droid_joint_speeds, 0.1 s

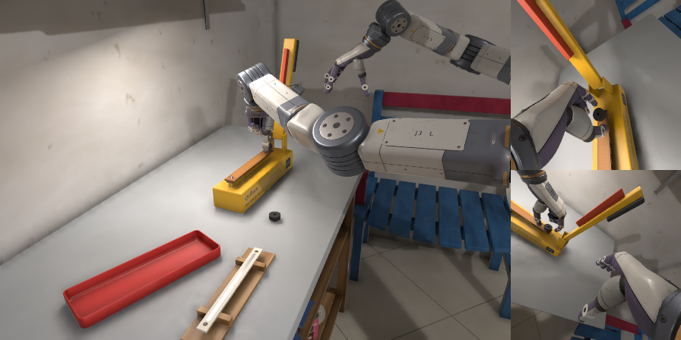R joints 93 62 -70 113 -108 87 -131, 545 -272 222, 0 0 -100, 100 0 0, 96, tips 15 -12 123, 21 106 124, 4 106 125, -13 107 122, -28 104 102. L joints 80 -3 -56 37 76 -71 -34, 704 -71 101, -1 1 -100, -40 92 1, 27, tips 15 -18 124, 15 -76 125, 6 -43 74, -10 -40 66, -22 -39 59. Torso joints 586. Base. Camera 225 806 475, 46 -78 -41, -87 -50 -3

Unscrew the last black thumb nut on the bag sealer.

[0.00, -0.01, 0.00, -0.01, -0.01, 0.00, 0.00, 0.00, 0.000, 0.000, 0.000, 0.000, 0.000, 0.000, 0.000, 0.000, 0.000, 0.000, 0.000, 0.000, 0.000, 0.000, 0.000, 0.00, -0.01, 0.01, -0.03, 0.00, 0.00, -0.02, 0.72, 0.000, 0.000, 0.000, 0.000, 0.000, 0.000, 0.000, 0.000, 0.000, 0.000, 0.000, 0.000, 0.000, 0.000, 0.000, 0.001, 0.000, 0.000, 0.00]
